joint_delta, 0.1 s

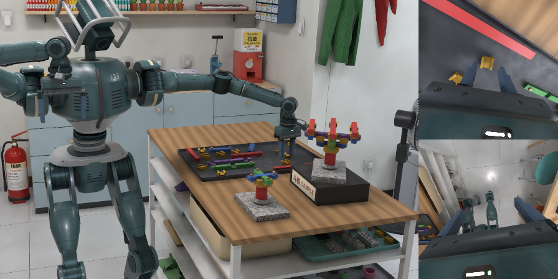R joints 128 45 -100 110 -59 98 -115, 378 -175 1143, 0 0 -100, 0 -100 0, 110. L joints 112 97 -129 52 99 -75 -39, 222 758 855, 0 -1 -100, 12 -99 1, 45. Torso joints 384. Base. Camera 1958 -463 1551, -86 42 -29, 44 90 2

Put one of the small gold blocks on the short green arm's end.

L494488473484529520491500 B500500500
